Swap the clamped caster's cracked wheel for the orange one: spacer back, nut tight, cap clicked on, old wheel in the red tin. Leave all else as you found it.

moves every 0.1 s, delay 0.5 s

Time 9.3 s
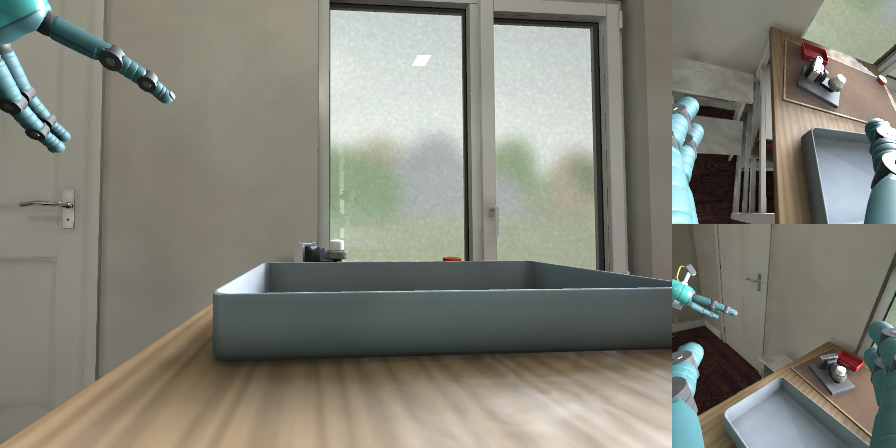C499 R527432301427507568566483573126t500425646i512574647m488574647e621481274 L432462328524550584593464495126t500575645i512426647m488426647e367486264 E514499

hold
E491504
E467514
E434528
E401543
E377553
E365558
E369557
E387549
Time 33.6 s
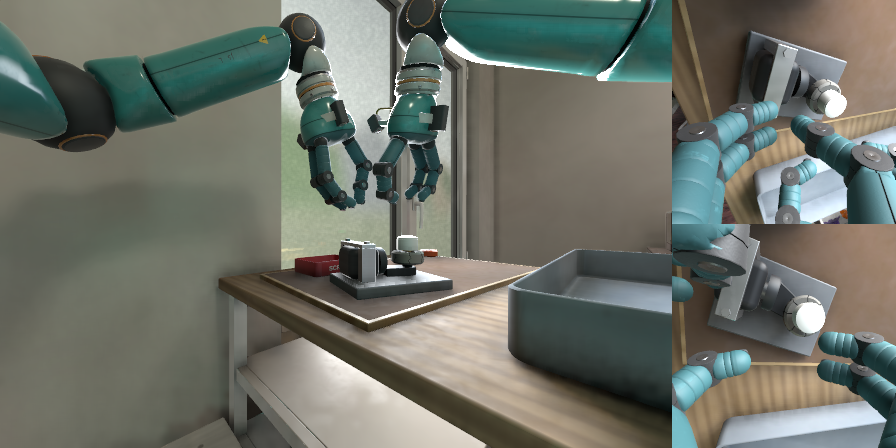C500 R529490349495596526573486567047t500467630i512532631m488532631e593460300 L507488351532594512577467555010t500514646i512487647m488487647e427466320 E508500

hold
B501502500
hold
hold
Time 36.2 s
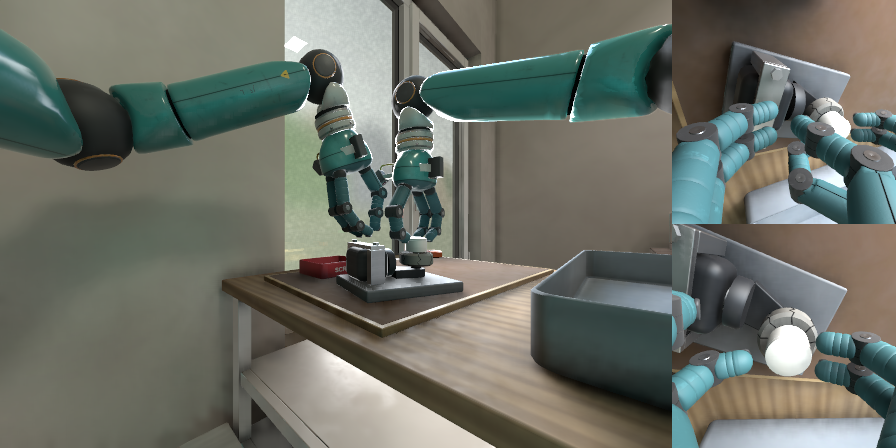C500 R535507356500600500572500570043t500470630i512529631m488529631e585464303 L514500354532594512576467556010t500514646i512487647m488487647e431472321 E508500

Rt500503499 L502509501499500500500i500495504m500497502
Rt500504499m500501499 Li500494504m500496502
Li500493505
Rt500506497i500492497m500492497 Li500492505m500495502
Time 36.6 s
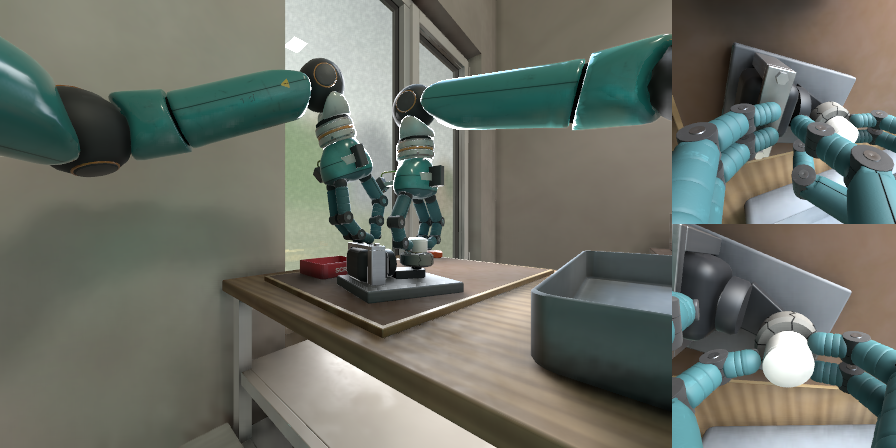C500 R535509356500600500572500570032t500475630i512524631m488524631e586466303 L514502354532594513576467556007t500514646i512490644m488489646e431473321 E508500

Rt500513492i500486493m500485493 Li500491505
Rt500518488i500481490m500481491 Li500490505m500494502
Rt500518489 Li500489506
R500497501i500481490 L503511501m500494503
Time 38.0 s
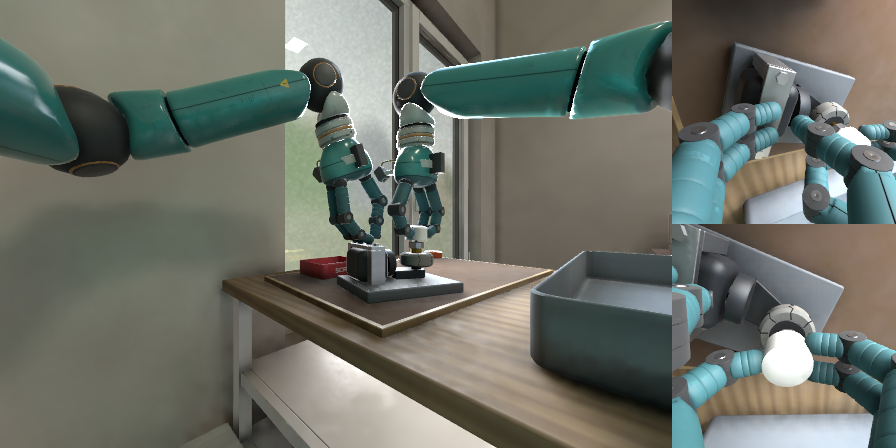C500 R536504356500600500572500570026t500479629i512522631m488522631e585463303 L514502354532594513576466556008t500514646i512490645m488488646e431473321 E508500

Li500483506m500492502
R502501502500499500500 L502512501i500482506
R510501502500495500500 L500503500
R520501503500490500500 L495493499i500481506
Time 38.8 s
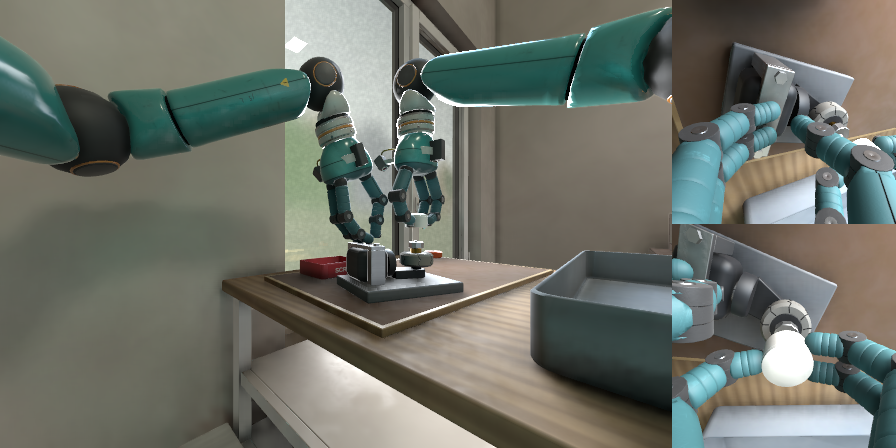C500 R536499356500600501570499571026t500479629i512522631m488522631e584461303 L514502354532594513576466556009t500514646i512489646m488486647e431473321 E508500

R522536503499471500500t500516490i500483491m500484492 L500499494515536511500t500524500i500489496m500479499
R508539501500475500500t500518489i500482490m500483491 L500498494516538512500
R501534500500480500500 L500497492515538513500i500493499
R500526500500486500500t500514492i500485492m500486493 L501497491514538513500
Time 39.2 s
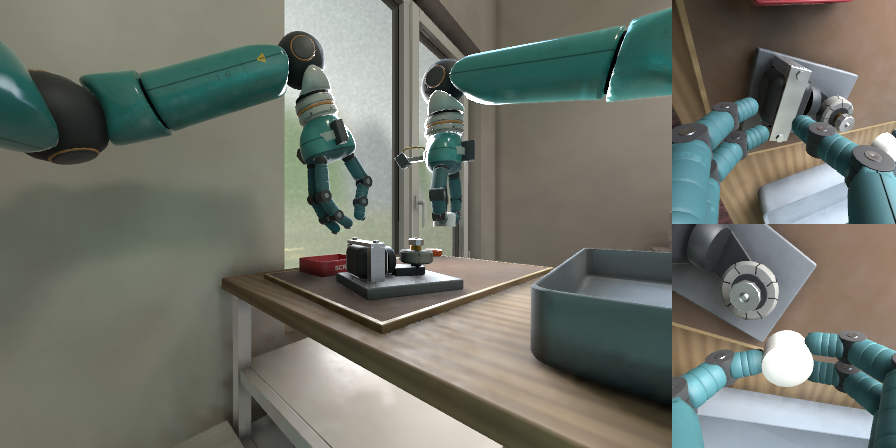C500 R550499358500600501549499587026t500479629i512522631m488522631e592460300 L506494351532594513578466552024t500516646i512470651m488480648e425470320 E508500

R499517500500492500500t500513493i500486493m500487494 L502497492512536513500
R499512500 L501498492510532512500
R500509501 L501498493508525509500
R500507500 L500499496505517507500
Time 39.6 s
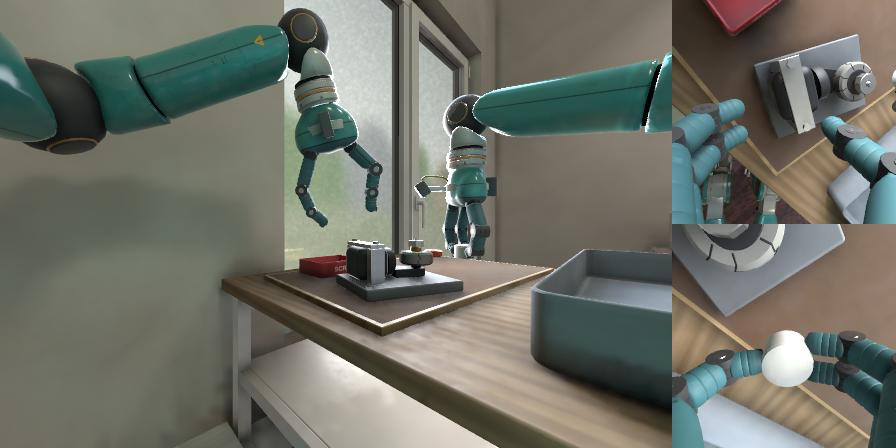C500 R558515359500600501510499600026t500479629i512522631m488522631e599467298 L505493348524595519597476496063t500541646i512460647m488461647e425467320 E508500

R500504500 L500500498503509504500
hold
hold
hold
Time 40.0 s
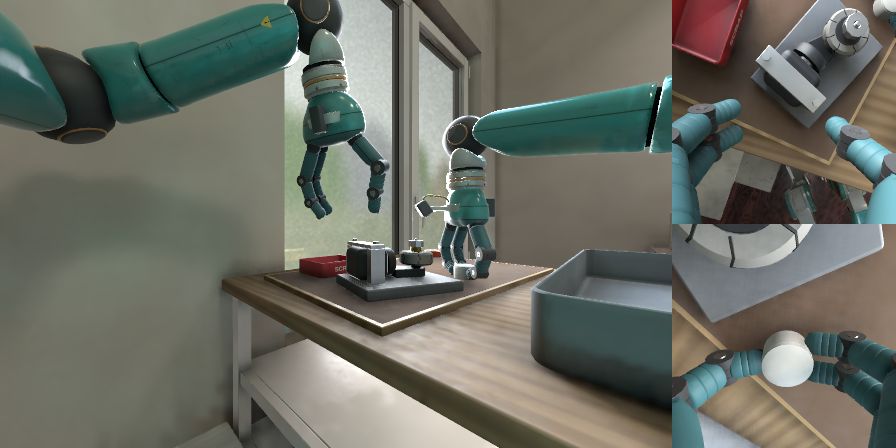C500 R558522359500600500499500600026t500479629i512522631m488522631e600472298 L505491344517595525585499447066t500542646i512459647m488459646e427464320 E508500

R500501500
R500502500
R500503500e500498500
R500500500
Rt500514492i500485492m500486493
hold
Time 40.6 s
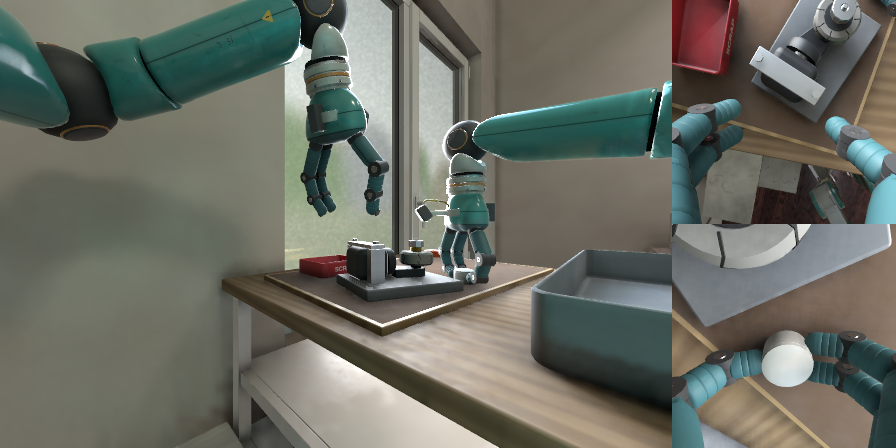C500 R558523359500600501500499600026t500479629i512522631m488522631e600473297 L506491343516595527578505437066t500542646i512459647m488459646e428463320 E508500

hold
hold
hold
Rt500511494i500488494m500489495
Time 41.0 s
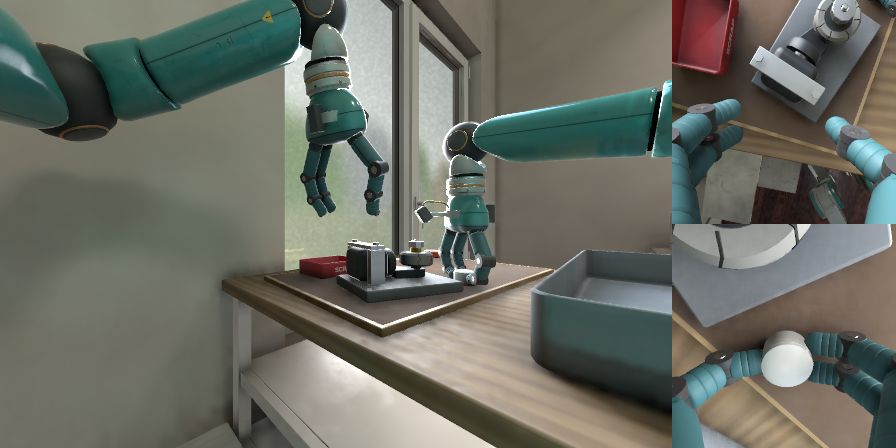C500 R558524359500600501500499600026t500479629i512522631m488522631e600472297 L505491344516595527578505437066t500542646i512459647m488459646e428463320 E508500

Rt500504498i500496498m500496498
Rt500499500i500501500m500501500
Rt500498500i500502500m500502500
Rt500497500i500504500m500503500
Rt500496500i500504500m500504500
Rt500491501i500508500m500508500
Ri500506500
Rt500495500i500504499
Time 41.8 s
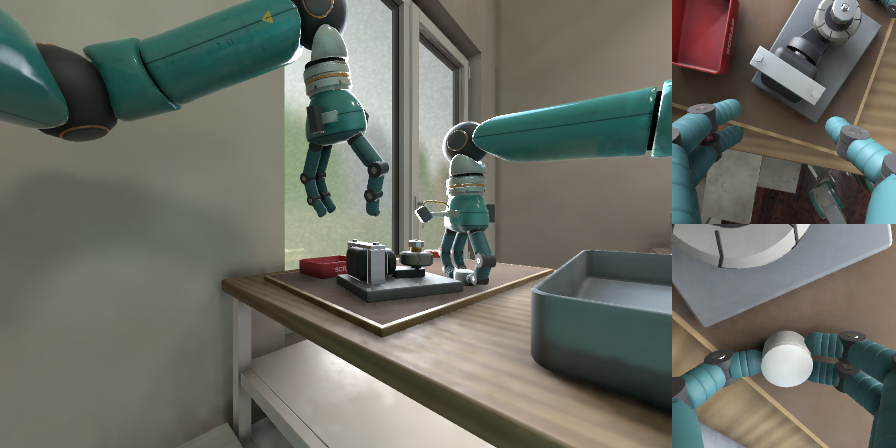C500 R558524359500600501500499600027t500478629i512522631m488522631e600472297 L505492343516595527578505437066t500542646i512459647m488459646e428463320 E508500

hold
R500498500
R500491500
R500481500500502500500
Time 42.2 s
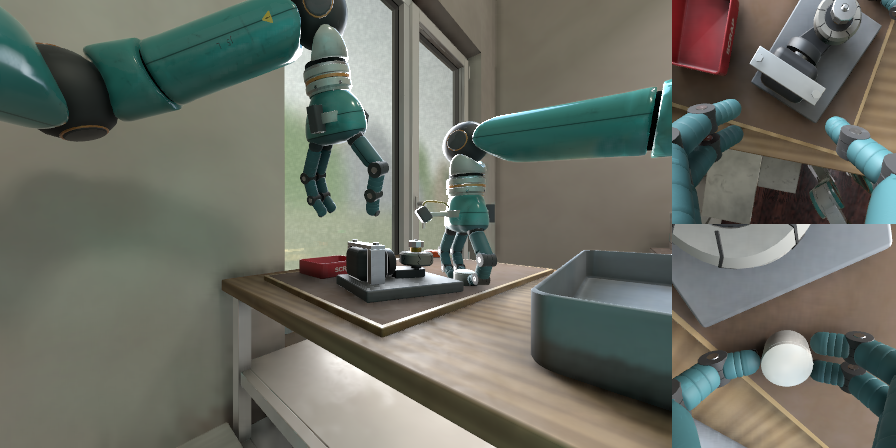C500 R558524359500600501500499600038t500473630i512528631m488527631e600472297 L505492343516595527578505437066t500542646i512459647m488459646e428463320 E508500

R500472500500513500500
R500467500500526500500
R498466500500538500500
R496468499500545500500t500503500i500496500m500497499
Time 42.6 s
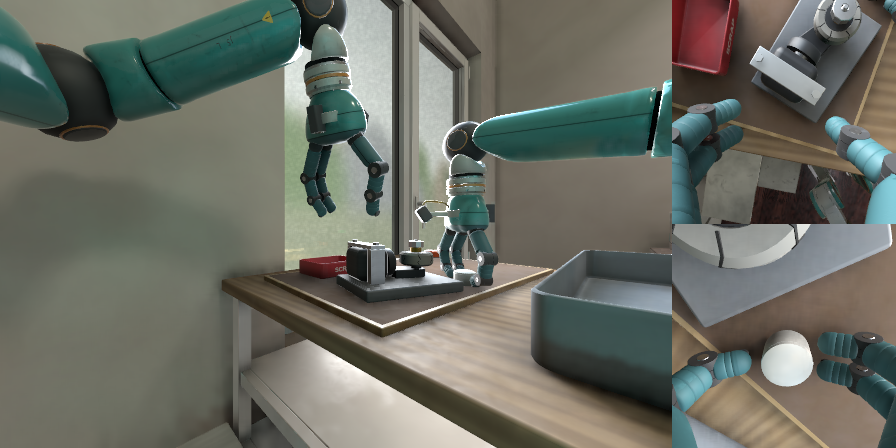C500 R558523359500600500500500600047t500468630i512531630m488531631e600472297 L505492343516595527578505437066t500542646i512459647m488459646e428463320 E508500

R489474498500548500500t500504500i500495500m500496499e491483503
R482482498500548500500t500505500i500495500m500495500e489482503
R474492497500548500500t500501500i500500501m500499500e485490506
R468500496500548500500t500506498i500496499m500496499e483497507
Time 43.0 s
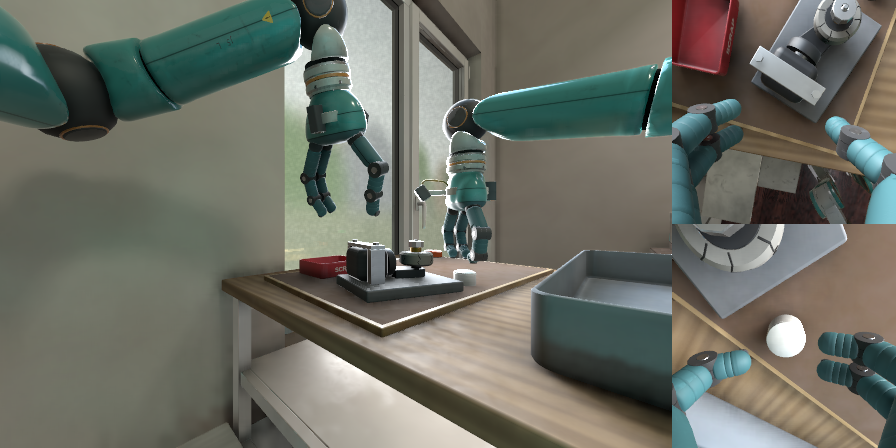C500 R558512359500600501519499598047t500468630i512531630m488532631e599467298 L505492343516595527578505437066t500542646i512459647m488459646e428463320 E508500

R467504496500545500500t500502500i500498500m500497500e482500507
R470504496500540500500t500505498i500494498m500495498e482500507
R477504497500531500500t500499501i500500501m500499501
R484503498500521500500t500504499i500496499m500496499
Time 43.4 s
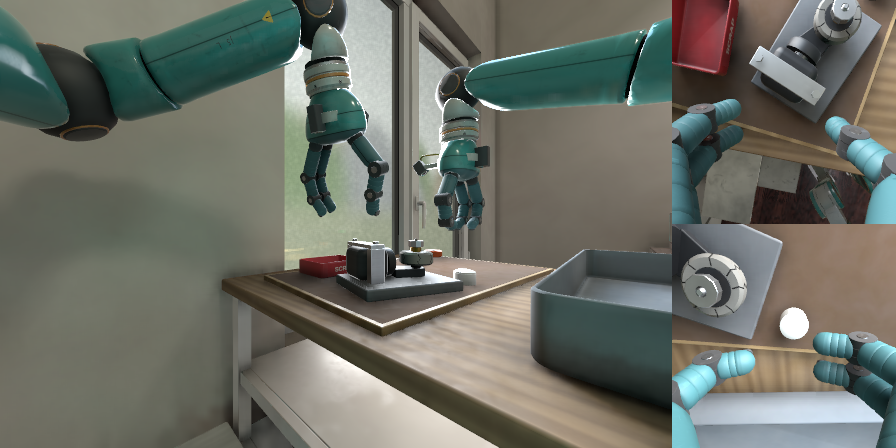C500 R553501358500600501578500563040t500471630i512527630m488528630e595460299 L505491343516595527578505437066t500542646i512459647m488459646e428463320 E508500

R492501499500511500500t500498501i500502501m500501501
R497500500500504500500
R500500500
Ri500501500
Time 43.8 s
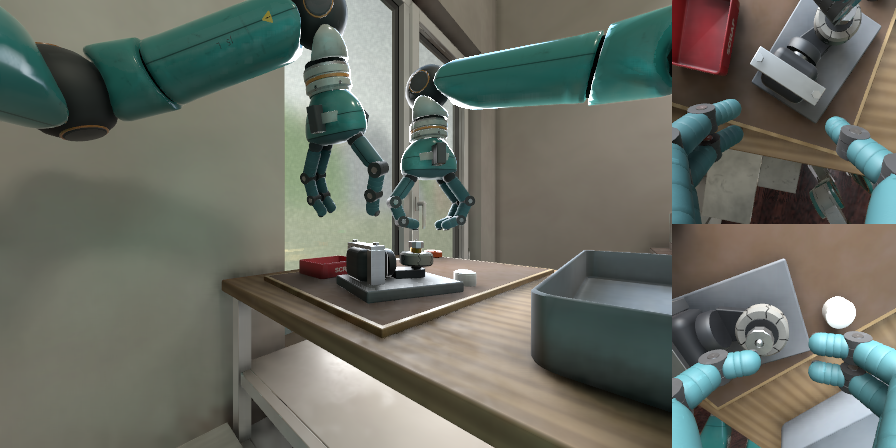C500 R540502357500600500600500502032t500475629i512524630m488524630e588460302 L505492344516595527578505437066t500542646i512459647m488459646e428463320 E508500

hold
R500501500500503500500
R500502500500508500500
R501503500501513500500
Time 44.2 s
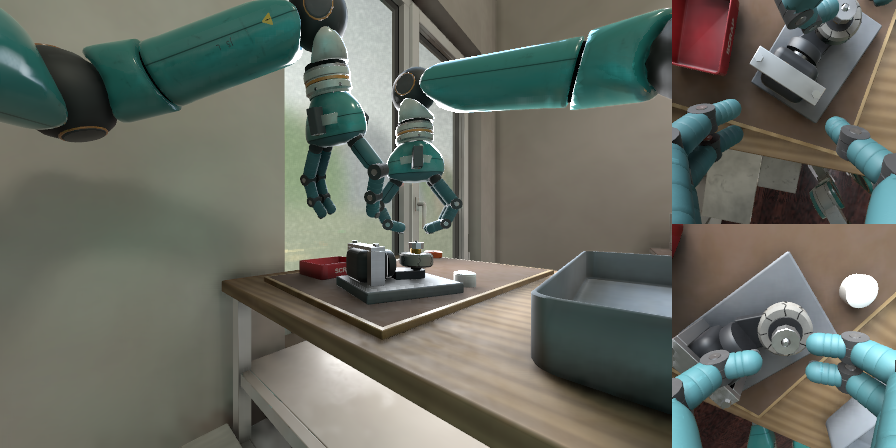C500 R535503356500600500598500481032t500475629i512524630m488524630e585461303 L505492343516595527578505437066t500542646i512459647m488459646e427463320 E508500

R501504500501515500500
R501504500500516500500
R500506500500515500500t500505500i500496500m500496500
R500513500500510500500t500506500i500495500m500495500
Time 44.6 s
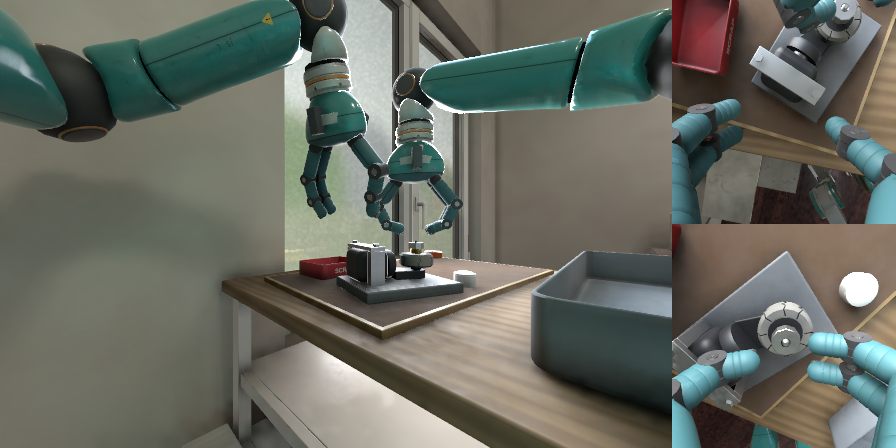C500 R535503356500600500598500478034t500474629i512525631m488524630e585461303 L505492343516595527578505437066t500542646i512459647m488459646e427463320 E508500

R500518500i500495500m500495500
R501513500t500503500i500495500m500495500
Ri500495500m500495500
R500500500t500497500i500495500m500495500
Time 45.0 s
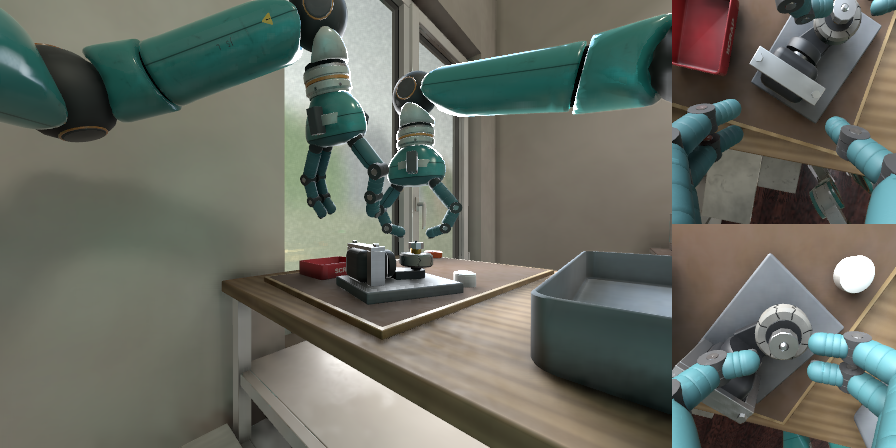C500 R535505356500600500590500457034t500474629i512525631m488524630e585462303 L505492343516595527578505437066t500542646i512459647m488459646e427463320 E508500

Ri500495500m500495500
Ri500501500m500495500
R500500500500498501500i500501500m500498500
R499500500500488501500t500508497i500495497m500496497e501497500
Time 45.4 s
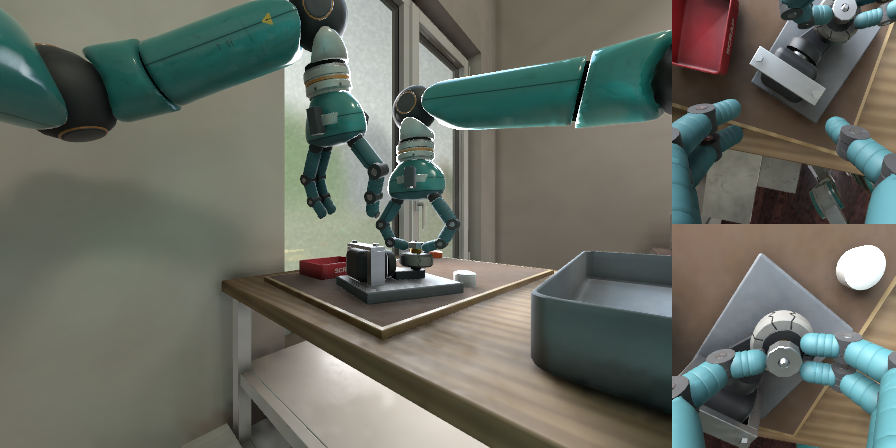C500 R536510356500600500587500451022t500480630i512519631m488518631e586465303 L505492343516595527578505437066t500542646i512459647m488459646e427463320 E508500

R499500501500478500500t500515493i500488494m500491494
R500500501500473499500t500518490i500485492m500487492
R500499500500470500500t500514493i500487494m500489494
R500499500500460500500t500514492i500486493m500488494
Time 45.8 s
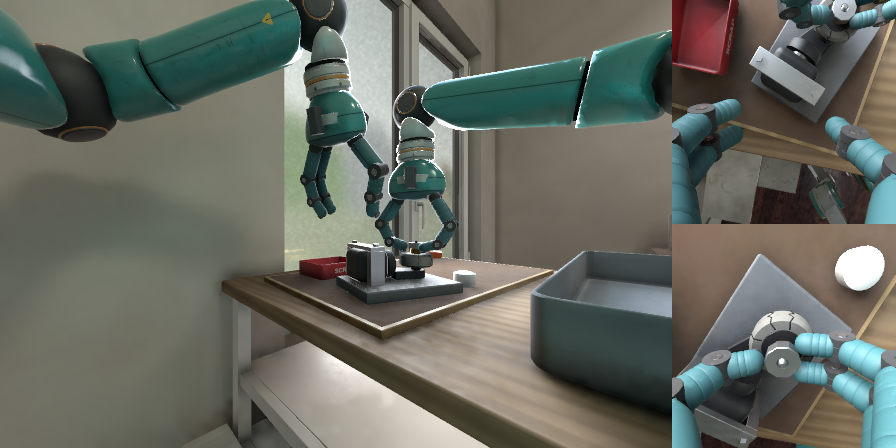C500 R536510356500600500588500452021t500477630i512516631m488513631e586465303 L505492343516595527578505437066t500542646i512459647m488459646e427463320 E508500

R500499500500450500500t500515492i500485493
R499499500500445500500e500498500
R499499500499444500500m500487493
R499500499499444500500
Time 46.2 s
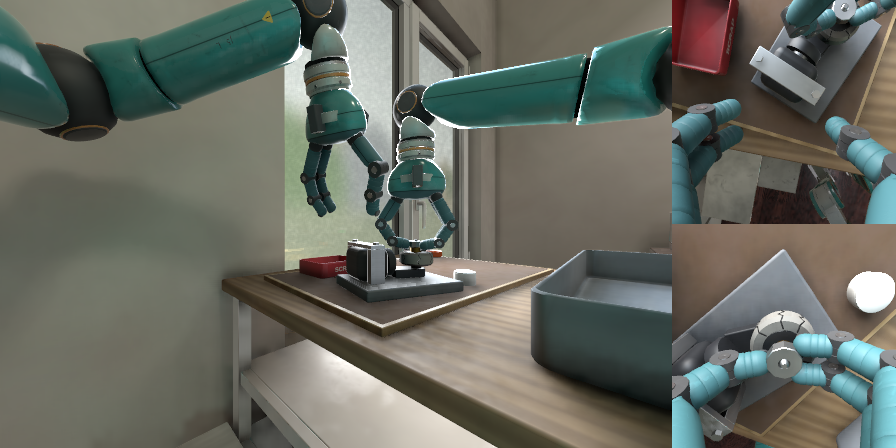C500 R536510356500600500598500482014t500482628i512514630m488512629e586464303 L505491343516595527578505437066t500542646i512459647m488459646e428463320 E508500

R499500499500444500500
R499500499500444500500e500497500
R499500499499443500500
R499500499499443500500
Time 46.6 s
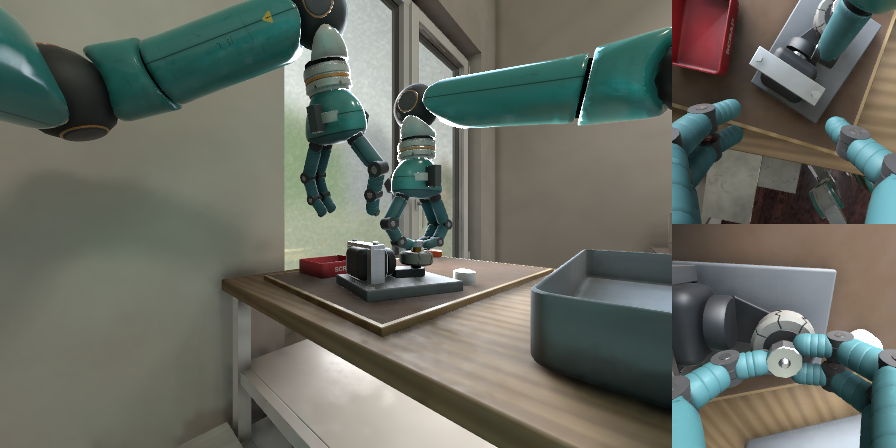C500 R536509356500600501585500553013t500483628i512514630m488512630e587464303 L505491343516595527578505437066t500542646i512459647m488459646e427463320 E508500

R499500498500444500500
R499500498500444499500
R499500498499447499500e499498500
R499500498499467500500
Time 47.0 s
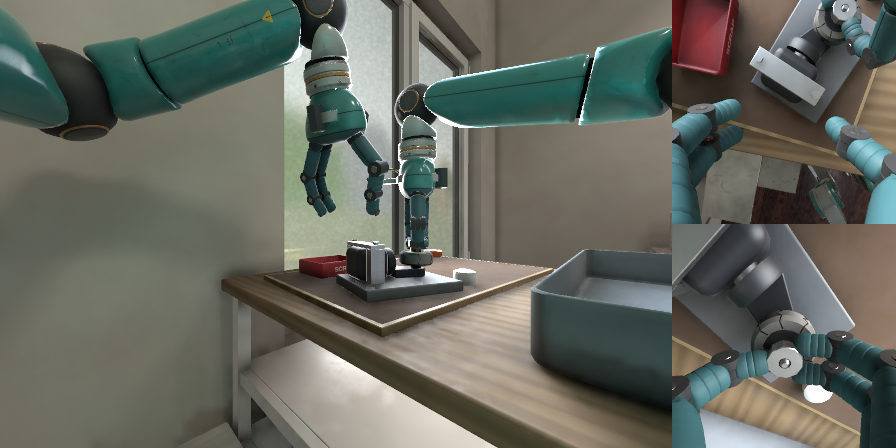C500 R536510356500600501518499598013t500483628i512514630m488512630e587464303 L505491344516595527578505437066t500542646i512459647m488459646e427463320 E508500

R500500497500488500500
hold
hold
R500500497499480499500t500513492i500486493m500488494
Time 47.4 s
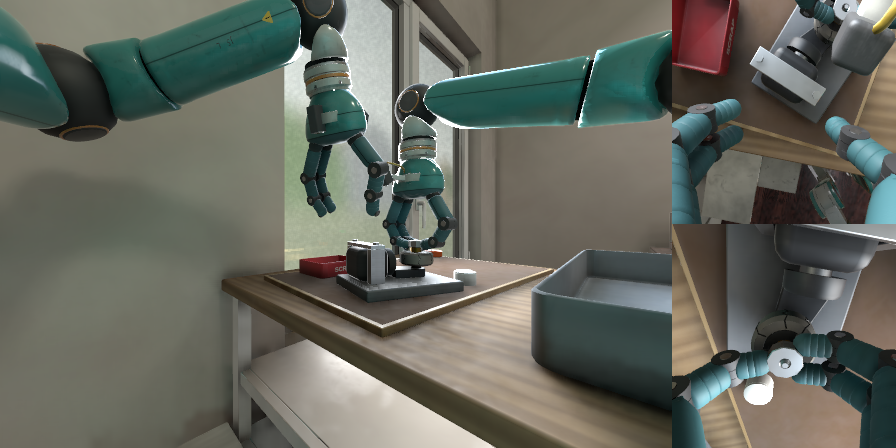C500 R536510356500600501439499579013t500483628i512514630m488512630e587465303 L505492344516595527578505437066t500542646i512459647m488459646e428463320 E508500

R500500498499459499500t500511494i500488494m500490495
R500500498499451500500t500509495i500489495m500491496
R500500497500451500500t500508495i500490495m500492496
R500500497500451500500t500508496i500491495m500493496e501498500
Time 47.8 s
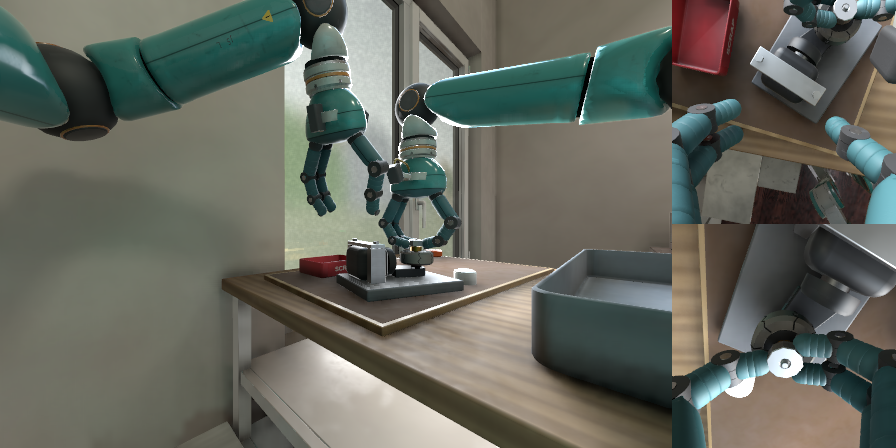C500 R536509356500600501425499566013t500483628i512514630m488512630e587464302 L505491343516595526578505437066t500542646i512459647m488459646e428463320 E508500

R500500498500451499500t500507496i500491496
R501500498500451499500i500492496
R501500498499451499500t500507496
R501500498499451499500m500494497e501499499
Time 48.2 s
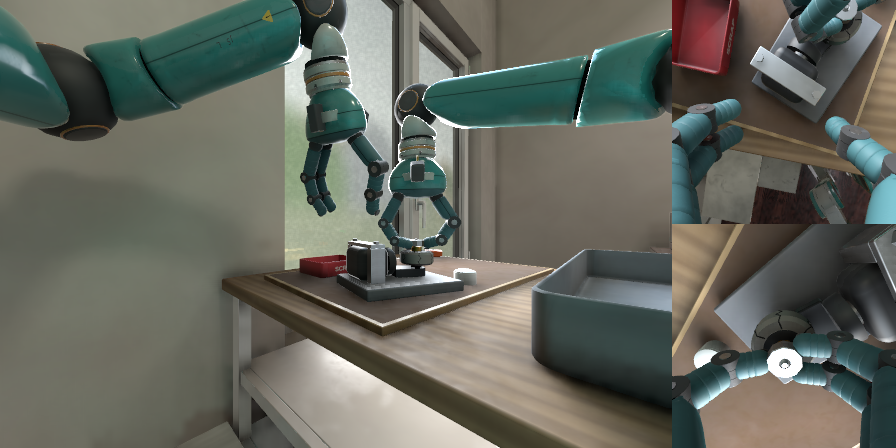C500 R536509356500600500401499515014t500483629i512514630m488512630e586465303 L505491344516595527578505437066t500542646i512459647m488459646e428463320 E508500

R501500499500450500500
R501500499500451500500i500493497
R501500499500451500500t500507497
R501500499500451500500e501498500
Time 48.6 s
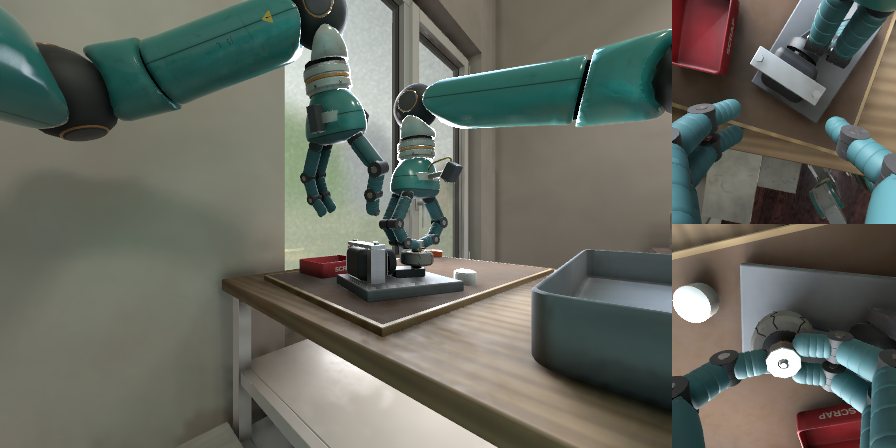C500 R536509356500600501417500445014t500482629i512514630m488512630e586465303 L505491344516595527578505437066t500542646i512459647m488459646e428463320 E508500

R501500500500451500500
R500500500500451499500
R500500500500454499500
R500500500500471500500
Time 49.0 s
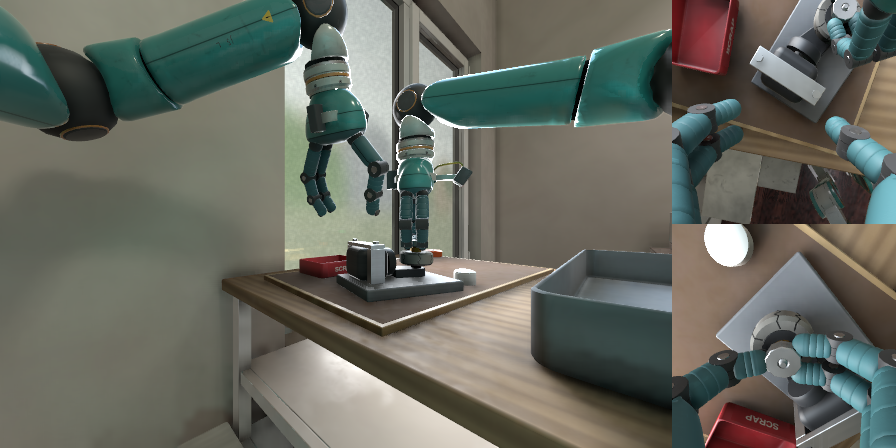C500 R535509356500600501475501403015t500481629i512514630m488512630e586465303 L505491343516595527578505437066t500542646i512459647m488459646e428463320 E508500

Rt500504498i500495498m500497499
hold
hold
R500498501499502500500t500502499i500497499m500498499
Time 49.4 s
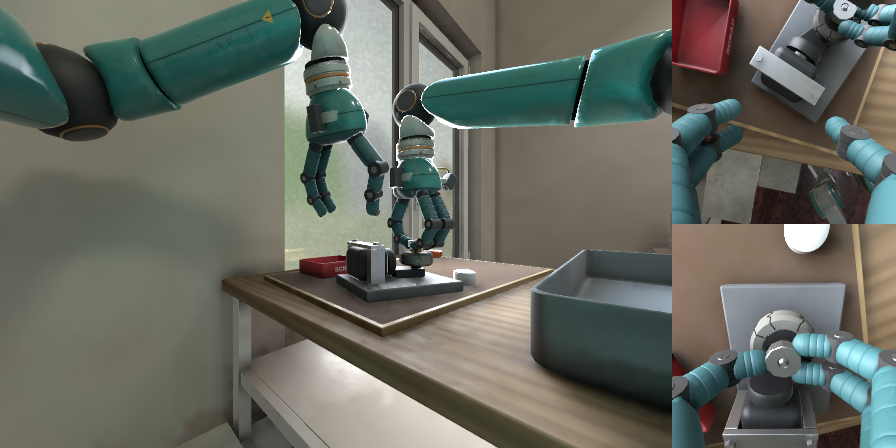C500 R535509356501600501546500411015t500481629i512514631m488512630e586465303 L505491344516595527578505437066t500542646i512459647m488459646e428463320 E508500

R499497502500505500500t500501500i500499500m500499500
R499497502500512500500t500499500i500501500m500501500
R500498501500522500500t500497500i500502499m500502499e499496500
R500498501500536500500t500496500i500503499m500503499
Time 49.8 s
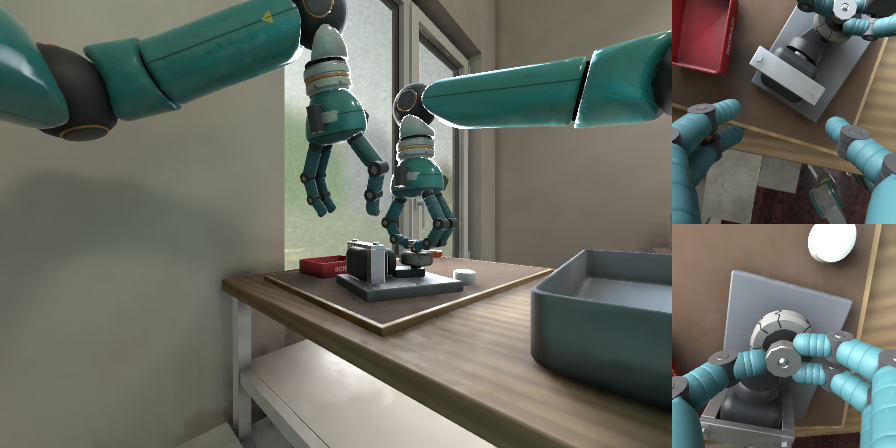C500 R535509356500600501561501420015t500481629i512514631m488512630e586465303 L505491343516595527578505437066t500542646i512459647m488459646e428463320 E508500

R500498500501549500500t500494500i500507499m500508499
R500500500501555500500t500497500i500507499m500508499
R501501500500556500500i500504499m500506499e500497500
R501501500500556501500i500501500m500502500
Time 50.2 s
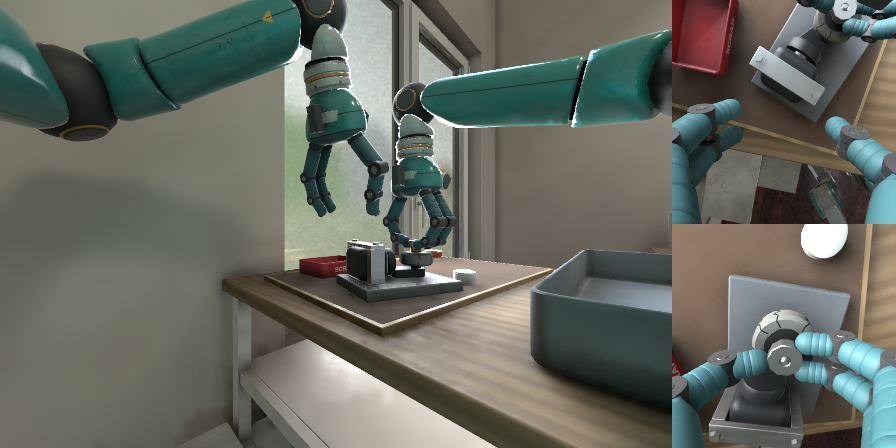C500 R535509356500600500550500413018t500480629i512517632m488515632e586465303 L505491343516595527578505437066t500542646i512459647m488459646e428463320 E508500

R501499500500556501500
R501500499500556500500
R500500499500556500500
R499500499500556500500e500498500
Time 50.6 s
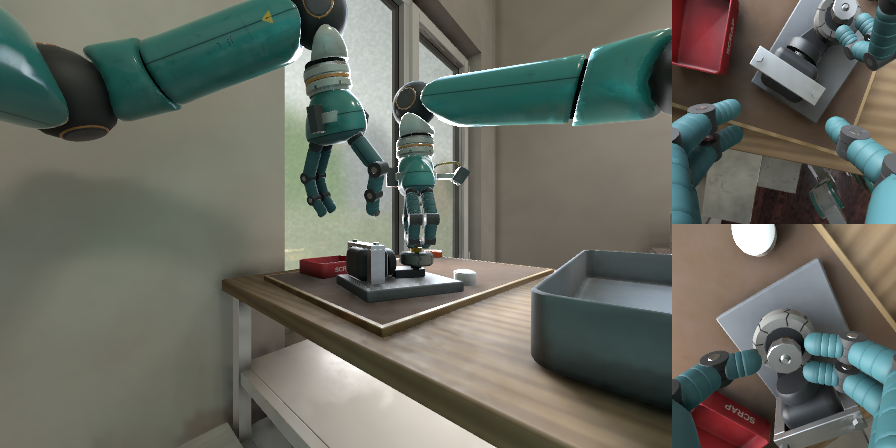C500 R535508357500600501480501402030t500475629i512523631m488522630e586465303 L505492344516595527578505437066t500542646i512459647m488459646e428463320 E508500

R500500500500556500500
R500500500500556500500
R500500499500556500500
R500500499500556500500e500498500
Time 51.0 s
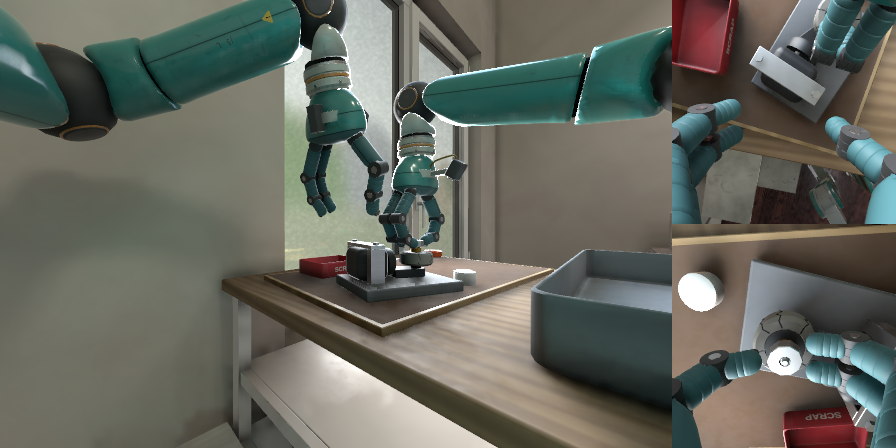C500 R536508356500600501414500450031t500475629i512523631m488523630e586464303 L505491343516595527578505437066t500542646i512459647m488459646e428463320 E508500

R500500500501556500500
R500500500501556500500
R499501500500556500500e499499500
R499500500500555500500
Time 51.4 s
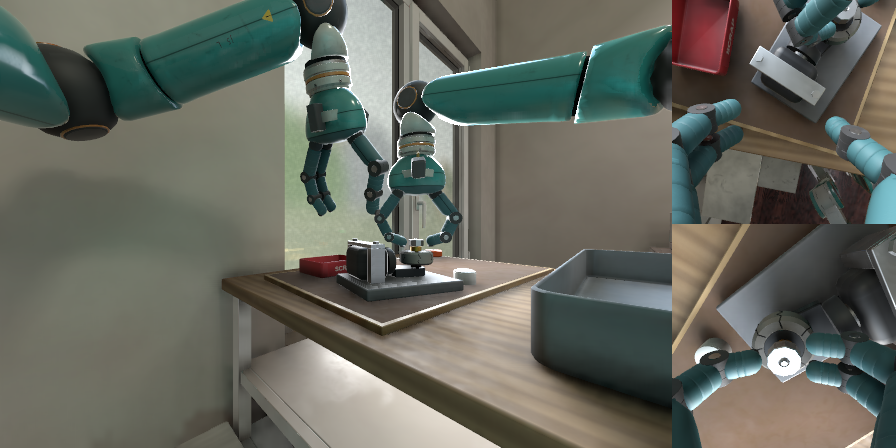C500 R536508356500600500405500530031t500475629i512523631m488523630e586464303 L505491343516595527578505437066t500542646i512459647m488459646e428463320 E508500

R499499500501556500500
R500500500501556500500e502499499
R500500500500556501500
R500500500500556501500
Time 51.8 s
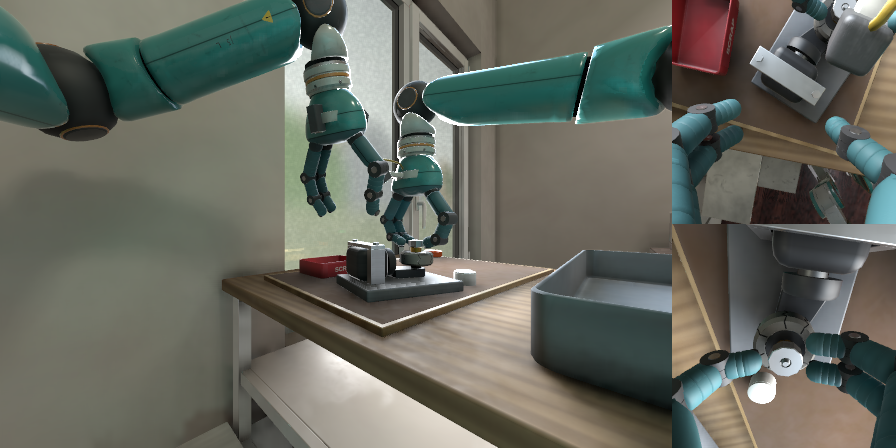C500 R536508356500600500459500591031t500475629i512523631m488523630e586464303 L505491344516595527578505437066t500542646i512459647m488459646e428463320 E508500

R499500500500556500500
R499500500500556500500e499497500
R499500501500556500500t500505500i500496500m500496500
R500500501500556500500t500506500i500495500m500495500
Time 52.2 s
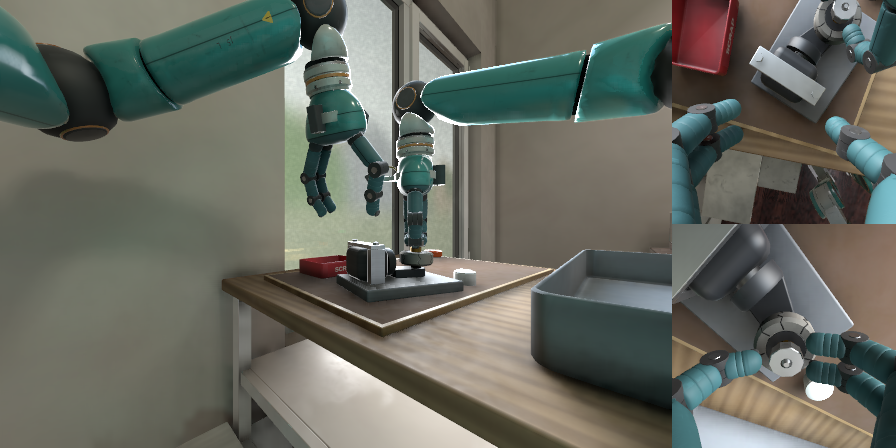C500 R535508356500600501540499592031t500475629i512523631m488523630e586463303 L505491343516595526578505437066t500542646i512459647m488459646e428463320 E508500

R500501500500554500500i500495500m500495500
R501500500501544500500t500503500i500495500m500495500e501497500
R500499500500528500500t500502500i500495500m500495500
R500499500500494500500t500502500i500500499m500495500
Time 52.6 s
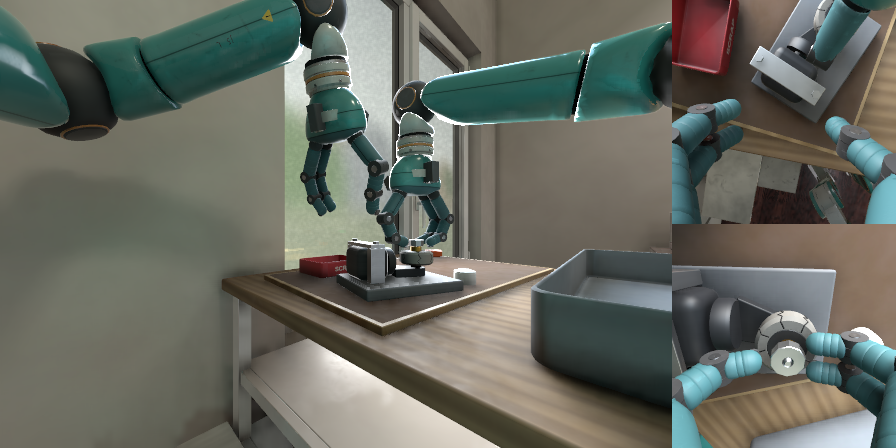C500 R535508356500600500595500532031t500476629i512523631m488523631e586463303 L505491344516595527578505437066t500542646i512459647m488459646e428463320 E508500

R499500500500462500500t500499500i500499500m500499500
R500500499500447500500t500501498i500496498m500498498
R500500499500444500500t500504497i500494498m500497498e501500500
R500500500500444500500t500506496i500493497m500495497
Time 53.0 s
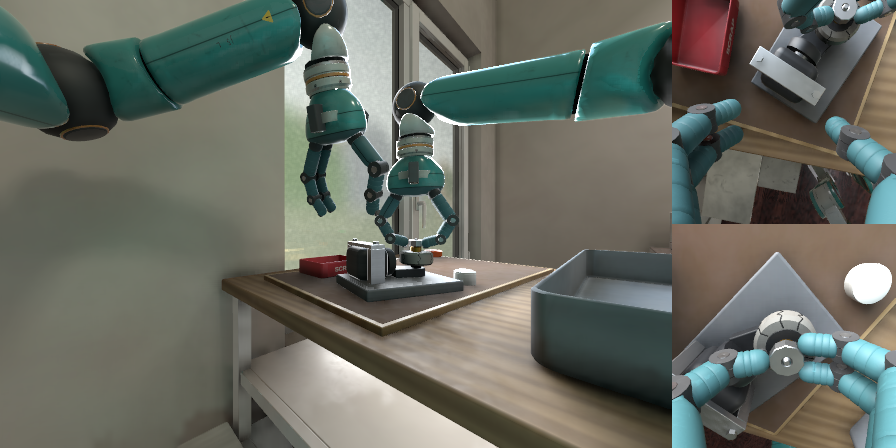C500 R535508356500600501593500462019t500481630i512517631m488517631e586463303 L505491343516595527578505437066t500542646i512459647m488459646e428463320 E508500

R499499500500444500500
R499499500500444500500t500507497i500493497m500494498e498499501
R499499500500443500500
R499499500500443500500
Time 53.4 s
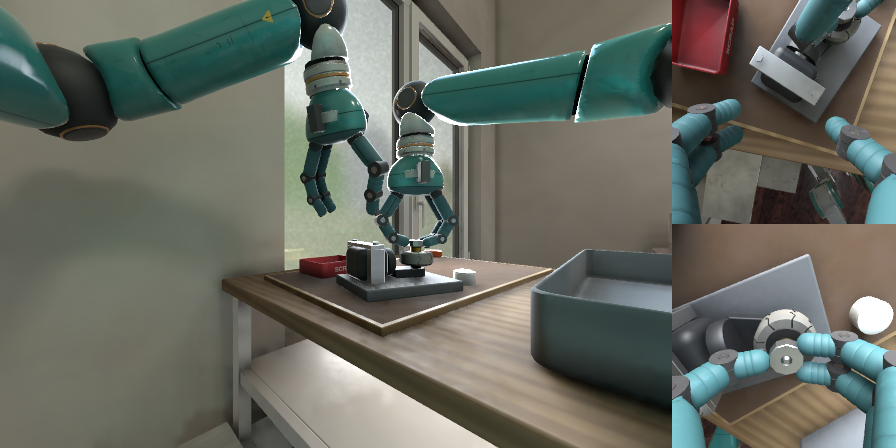C500 R535508356500600500599500515017t500482629i512517631m488515630e586463303 L505491343516595527578505437066t500542646i512459647m488459646e428463320 E508500

R499499500500444499500
R499499500500444499500e498498501
R499499500499444500500
R499499500499444500500
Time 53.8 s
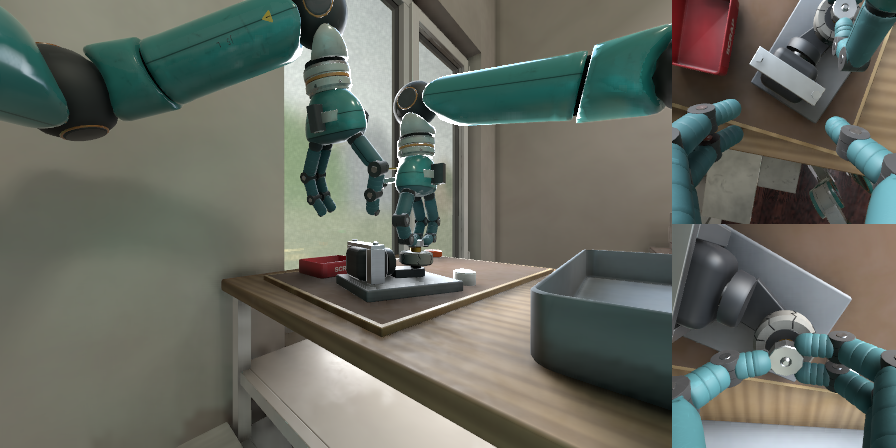C500 R535509356500600500555500584015t500483628i512515630m488515630e586464303 L505491344516595527578505437066t500542646i512459646m488459646e427463320 E508500

R499500500500444500500e499499501
R499499500500444500500
R499499500500444500500
R499500500500443500500
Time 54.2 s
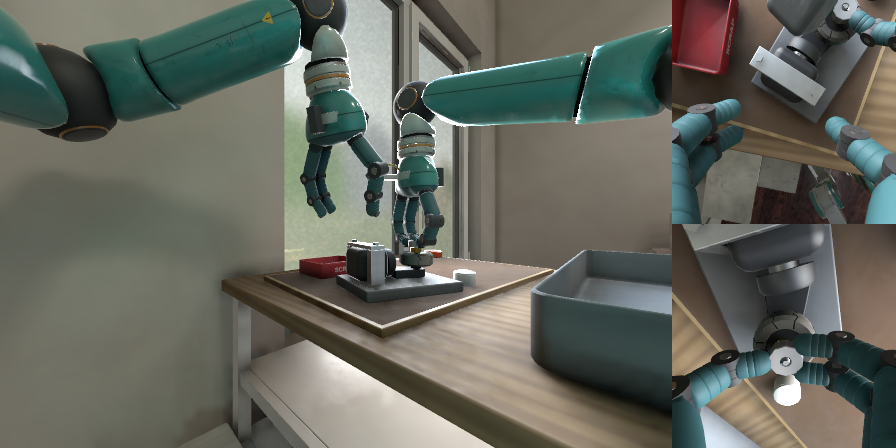C500 R536508356500600501474499597015t500483629i512515630m488514630e586464303 L505492343516595527578505437066t500542646i512459647m488459646e427463320 E508500

R499499500500443500500e500498500
R499499500499444499500
R499499500500444499500
R499499500500444500500
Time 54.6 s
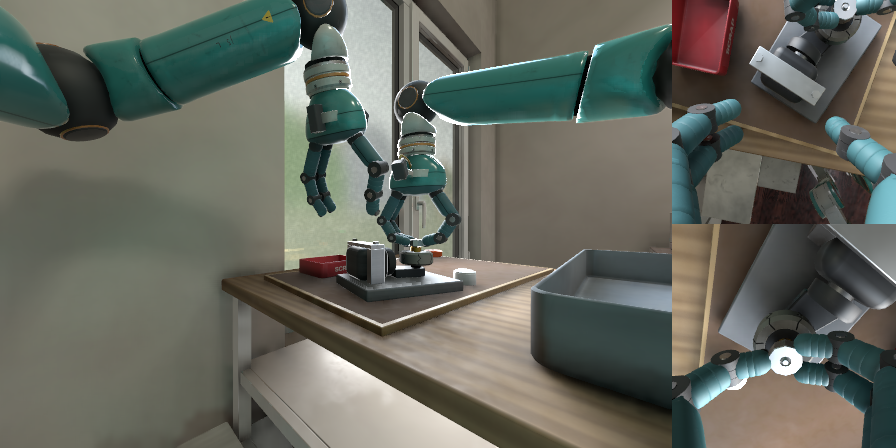C500 R536508356500600500411500546015t500483629i512515630m488514630e586464303 L505491343516595527578505437066t500542646i512459647m488459646e428463320 E508500

R499499500500444500500e499498500
R499499500500444500500
R499499500500444500500
R499500500500444500500
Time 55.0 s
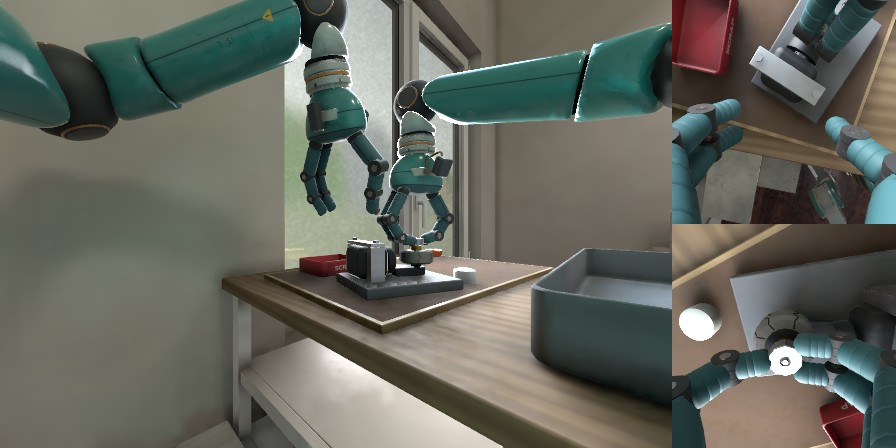C500 R536508356500600500407500465015t500483629i512515630m488514630e586463303 L506491343516595527578505437066t500542646i512459647m488459646e428463320 E508500

R499500500500444499500e501498499
R499499500500444499500
R499499500500448500500
R499499500500467500500
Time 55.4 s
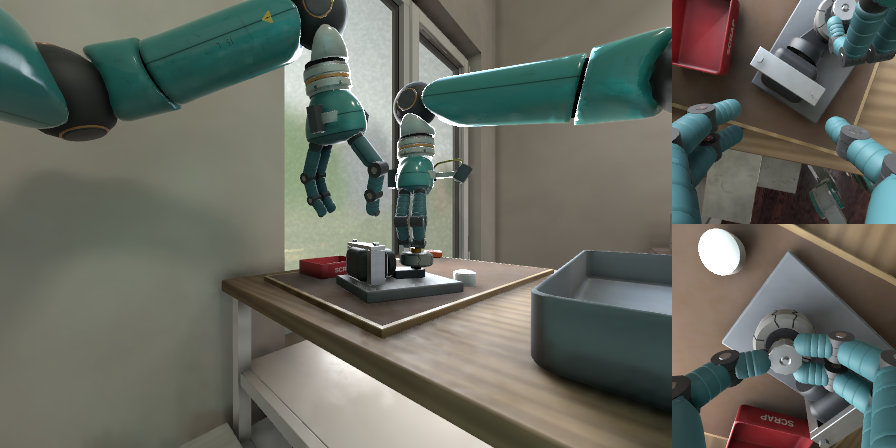C500 R536508357500600500464500407015t500483629i512515631m488514630e586464303 L505492344516595527578505437066t500542646i512459647m488459646e428463320 E508500

R500499500500488500500
Rt500505498m500496498
R500500500500500500500t500506497m500495497
Rt500504498i500496498m500497498
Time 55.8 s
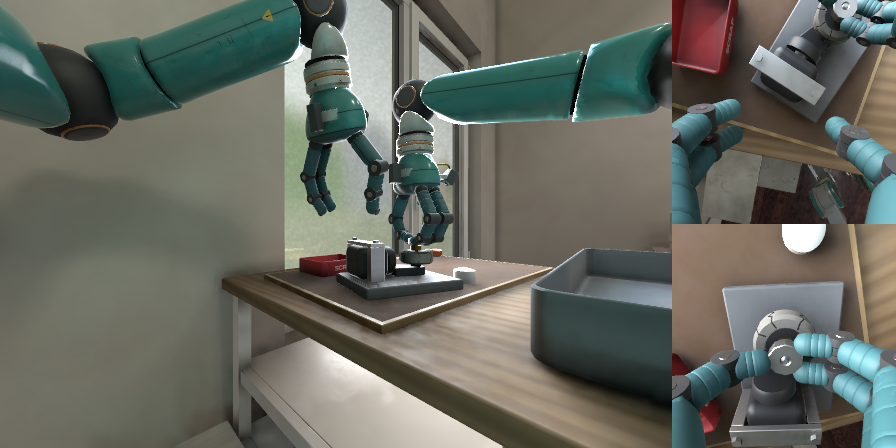C500 R535507357500600500544500410015t500483629i512515631m488514630e586463303 L506491343516595527578505437066t500542646i512459646m488459646e428463320 E508500

R499500500500502500500t500501499i500498499m500499499
R499500500500505500500t500499500i500501500m500501500
R500500500500512500500t500498500i500502500m500502500
R500500500500522500500t500497500i500503500m500503500
R500500500500537500500t500496500i500504500m500504500e498497501
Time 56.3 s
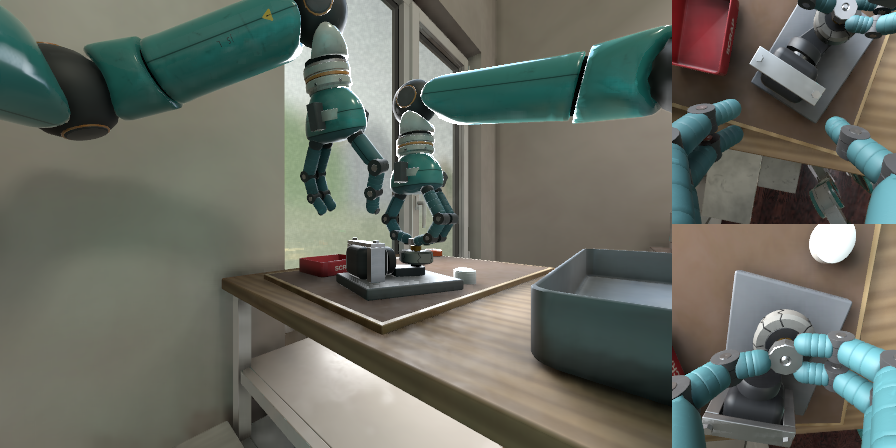C500 R535508356500600500561500421015t500483629i512515631m488514630e586464303 L505491344516595527578505437066t500542646i512459647m488459646e428462320 E508500

R500500500500549500500t500495500i500506500m500506500
R501500500500554500500
R501501500500556500500e502499499
R501500500500556500500i500501500
